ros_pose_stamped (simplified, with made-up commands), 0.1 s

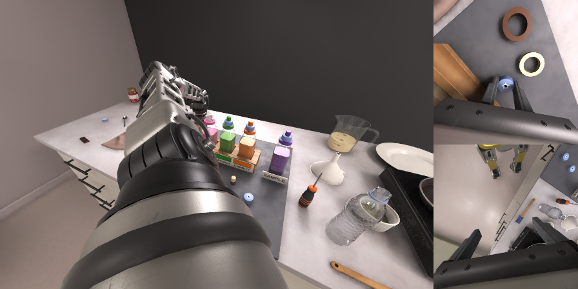R 340 -71 381, 0 0 -100, 0 100 0, 110. L 174 744 26, 0 0 -100, 100 5 0, 31. Base. Head 74 37. Camera 64 84 462, 22 77 -60, 96 -28 0
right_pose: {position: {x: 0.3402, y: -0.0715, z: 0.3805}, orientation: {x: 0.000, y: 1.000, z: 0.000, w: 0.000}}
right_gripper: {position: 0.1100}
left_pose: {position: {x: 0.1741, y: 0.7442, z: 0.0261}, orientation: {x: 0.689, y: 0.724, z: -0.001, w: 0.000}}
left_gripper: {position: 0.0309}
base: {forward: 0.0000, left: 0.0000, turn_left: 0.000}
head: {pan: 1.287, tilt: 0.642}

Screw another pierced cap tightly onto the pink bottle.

left_pose: {position: {x: 0.1741, y: 0.7442, z: 0.0271}, orientation: {x: 0.689, y: 0.724, z: -0.001, w: 0.000}}
left_gripper: {position: 0.0000}
head: {pan: 1.285, tilt: 0.642}
